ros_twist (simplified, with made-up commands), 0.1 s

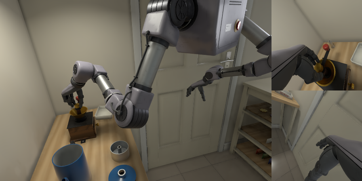R 147 -264 851, 0 0 -100, 100 0 0, 96, tips 15 -12 123, 26 105 124, 5 106 125, -16 106 122, -40 102 103. L 457 424 983, -1 1 -100, -93 -37 0, 33, tips 15 -23 124, 23 -71 125, 5 -70 125, -11 -40 66, -27 -38 59. Base. Camera -295 679 1360, 68 -61 -41, -69 -72 -7

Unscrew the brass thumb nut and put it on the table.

right_twist: {linear: {x: 0.000, y: 0.000, z: 0.000}, angular: {x: 0.00, y: 0.00, z: 0.00}}
right_gripper: {position: 0.096}
right_thumb: {thumb_x: 0.000, thumb_y: 0.000, thumb_z: 0.000}
right_index: {index_x: 0.000, index_y: 0.000, index_z: 0.000}
right_middle: {middle_x: 0.000, middle_y: 0.000, middle_z: 0.000}
right_ring: {ring_x: 0.000, ring_y: 0.000, ring_z: 0.000}
right_little: {little_x: 0.000, little_y: 0.000, little_z: 0.000}
left_twist: {linear: {x: 0.000, y: -0.003, z: -0.005}, angular: {x: 0.01, y: -0.01, z: -1.82}}
left_gripper: {position: 0.033}
left_thumb: {thumb_x: 0.000, thumb_y: 0.000, thumb_z: 0.000}
left_index: {index_x: 0.000, index_y: 0.000, index_z: 0.000}
left_middle: {middle_x: 0.000, middle_y: 0.000, middle_z: 0.000}
left_ring: {ring_x: 0.000, ring_y: 0.000, ring_z: 0.000}
left_little: {little_x: 0.000, little_y: 0.000, little_z: 0.000}
cmd_vel: {linear: {x: 0.000, y: 0.000}, angular: {z: 0.00}}
